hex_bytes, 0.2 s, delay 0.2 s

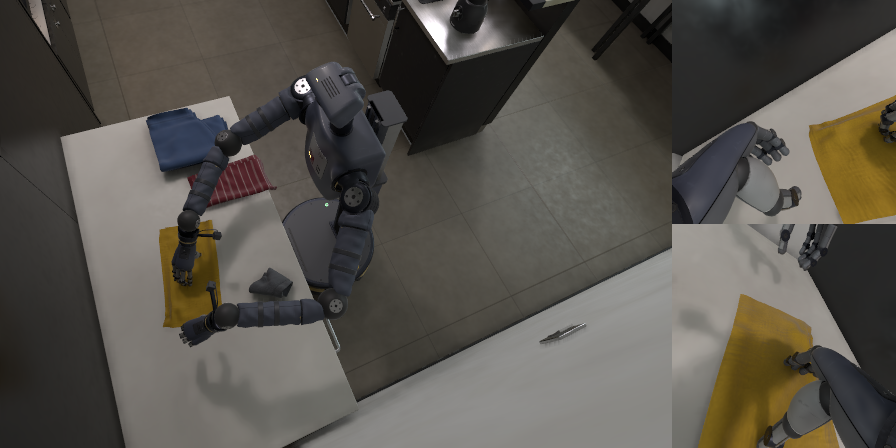R -367 1458 460, -1 100 -1, -20 -1 -98, 96, tips 14 -11 123, 21 104 125, 4 107 125, -13 106 122, -28 104 103. L -297 1358 236, -7 98 16, 92 0 40, 44, tips 15 -17 124, 21 -76 125, 4 -76 125, -13 -77 122, -28 -79 110. Base. Camera 2252, 10 90 42, 99 -11 0

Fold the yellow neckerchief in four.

80B7F17FF7F97FE8FF0008008008008008008008008008008008008008008008008008008008008008008A6800800800800800800800800800800800800800800800800800800
